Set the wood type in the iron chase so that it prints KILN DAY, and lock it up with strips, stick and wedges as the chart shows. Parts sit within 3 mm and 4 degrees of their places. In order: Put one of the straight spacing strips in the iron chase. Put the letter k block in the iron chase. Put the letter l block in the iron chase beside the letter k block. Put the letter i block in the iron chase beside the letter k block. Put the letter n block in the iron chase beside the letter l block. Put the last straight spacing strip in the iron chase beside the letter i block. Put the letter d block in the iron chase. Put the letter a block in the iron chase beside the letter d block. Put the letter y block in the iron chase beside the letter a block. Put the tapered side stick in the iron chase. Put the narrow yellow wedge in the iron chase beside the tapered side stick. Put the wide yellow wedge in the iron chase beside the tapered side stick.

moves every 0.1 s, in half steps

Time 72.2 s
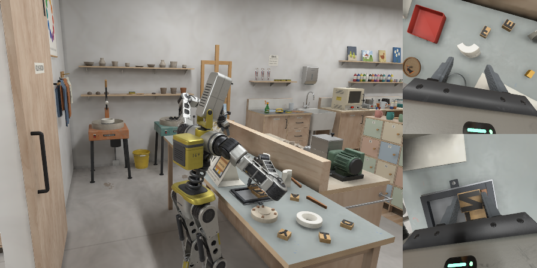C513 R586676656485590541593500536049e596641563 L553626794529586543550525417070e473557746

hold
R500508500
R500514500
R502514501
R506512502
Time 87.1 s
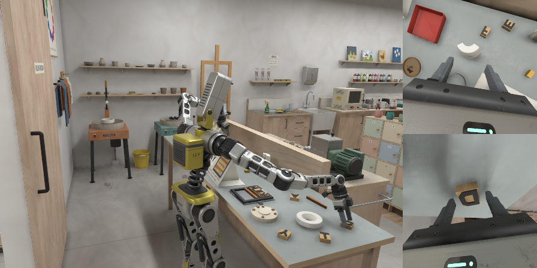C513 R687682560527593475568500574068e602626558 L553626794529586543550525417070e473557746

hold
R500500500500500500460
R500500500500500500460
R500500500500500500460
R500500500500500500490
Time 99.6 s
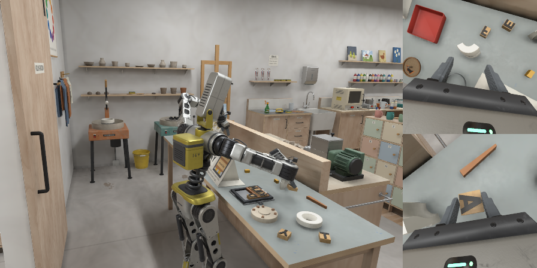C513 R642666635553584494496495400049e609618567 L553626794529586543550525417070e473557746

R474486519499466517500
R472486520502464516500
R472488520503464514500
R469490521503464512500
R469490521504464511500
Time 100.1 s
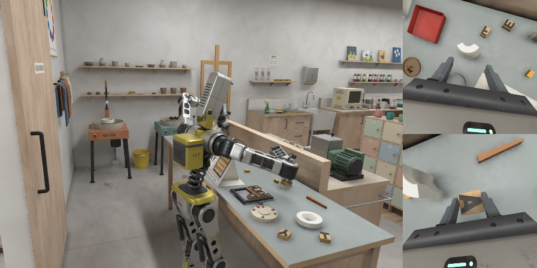C513 R635663641541591510530498404049e608615563 L553626794529586543550525417070e473557746

R467490521504464511500
R465492520505462509500
R465492520506462507500
R463492521508462508500
R463494521508462508500e495492487
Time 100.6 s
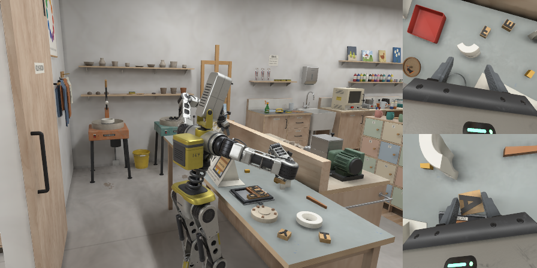C513 R625661646527593527560505420049e606614559 L553626794529586543550525417070e473557746

R462494518508464506500e495490487
R459494515510464502500
R457496514510462502500
R456498511511462500500
R453500508511464500500
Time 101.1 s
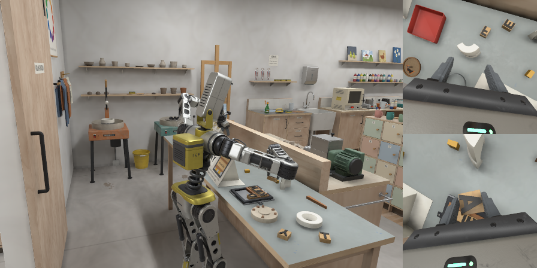C513 R614660650513590541583513446049e604612555 L553626794529586543550525417070e473557746

R452502501512464498500
R452504494512464497500
R453508488512464497500
R453512484514464497500
R454514480515464496500
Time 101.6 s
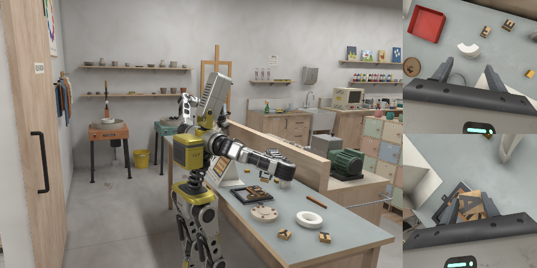C513 R601661648499585553597515479049e599611547 L553626794529586543550525417070e473557746

R453514477513464495500
R451516477514464493500
R447520477514464493500
R445522476515466491500
R442524479515466491500
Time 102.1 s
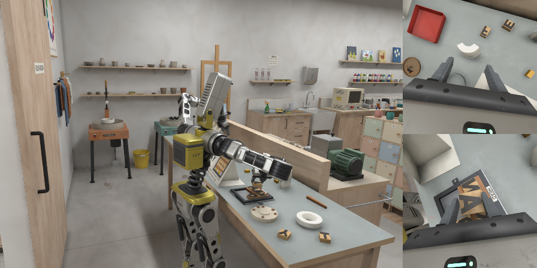C513 R588666642485577562599509512049e591607538 L553626794529586543550525417070e473557746

R443526482512468492500
R447524486511472494500
R458520491509478495500
R472516494504486495500
R486508498502492496500
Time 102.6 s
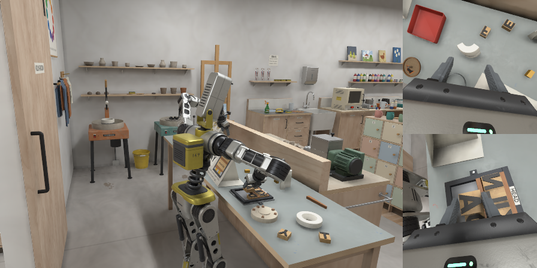C513 R576672639476573564594501535049e588606536 L553626794529586543550525417070e473557746

R496502500
hold
R500500500
R500502500
R500516500
R502530501500502500500
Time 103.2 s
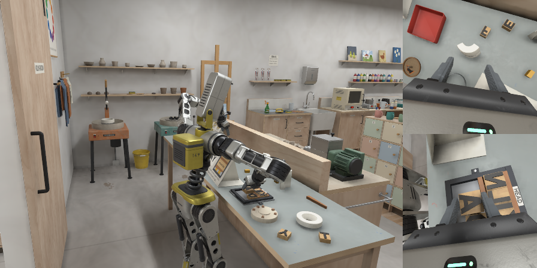C513 R575674639476573564593500536049e589607536 L553626794529586543550525417070e473557746

R502532501
R502526501
R502516501
R504508502
R506504502
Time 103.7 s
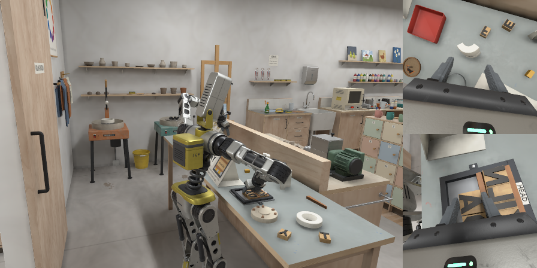C513 R576679639476573564594500535049e590610538 L553626794529586543550525417070e473557746

hold
hold
hold
R501502498502500501510
R501502498500500500505
R502502501500500500500
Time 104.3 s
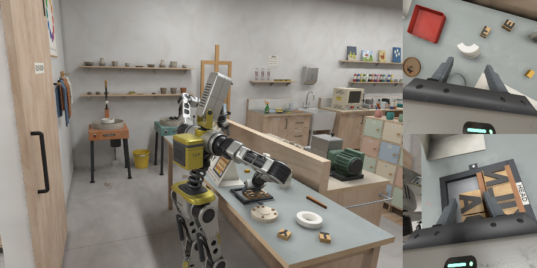C513 R576679639476572564594500535055e590610538 L553626794529586543550525417070e473557746

hold
R500488500
R500466500
R508458497496504500500
R522472494489512500500
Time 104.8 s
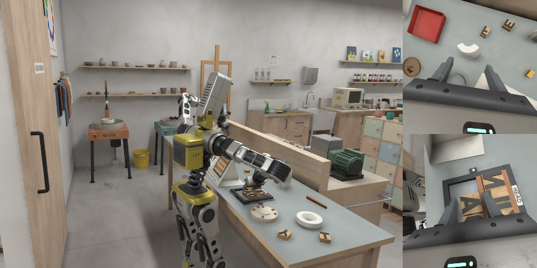C513 R576674639476573564594501534054e589607537 L553626794529586543550525417070e473557746

R537486490482522501520
R548490484480526502500
R554490480478530501500
R554492476478532501500
R555492474480534502500
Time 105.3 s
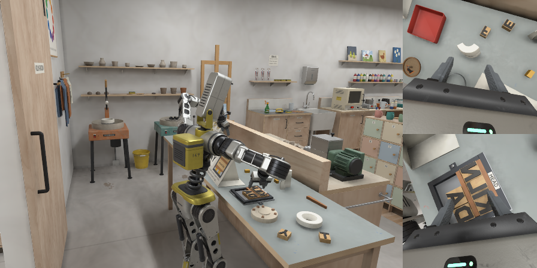C513 R589671635490584553599506510074e589605536 L553626794529586543550525417070e473557746

R554492471480534500500
R553492469482534501500
R552492466483534499500
R551490463483534499500
R550490461485536500500
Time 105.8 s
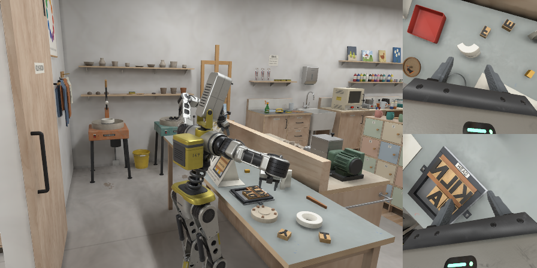C513 R603668626504592540597505477074e587603535 L553626794529586543550525417070e473557746

R547490457487536499500
R546488455488536497500
R543488451488536497500
R539488450490536498500
R537488446492538499500
